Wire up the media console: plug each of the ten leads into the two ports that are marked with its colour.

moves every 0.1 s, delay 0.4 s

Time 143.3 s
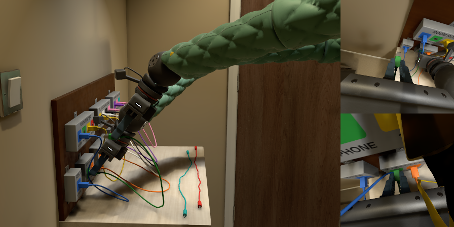C511 R441601524441580503505500600025e552511613 L465562485440580503505500600014e590481403

R512489501
R522481500
R531474499
R537468498
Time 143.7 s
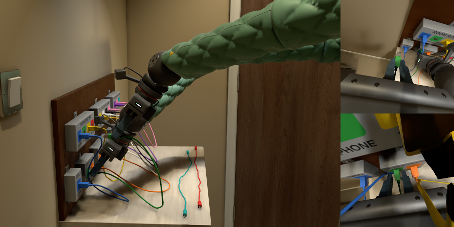C511 R441601524440580503505500600025e552510614 L465562485439580503505500600014e590481403

R539467498
R541466498
R540468500 L501499502
R539468505500501500500 L500500508
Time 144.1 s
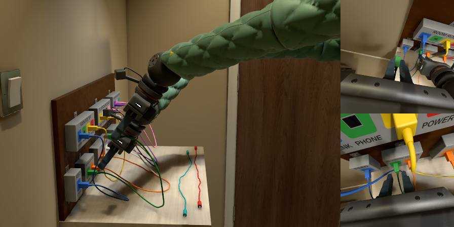C511 R450594523440580503505500600025e551503620 L465562485440580503505500600014e590481403

R537469514500502499500 L498501518
R528476529500503499500 L496503533e475503526
R519484543500505500500e506488531 L495506546e468502536
R513490550500505500500 L494507553e466504539
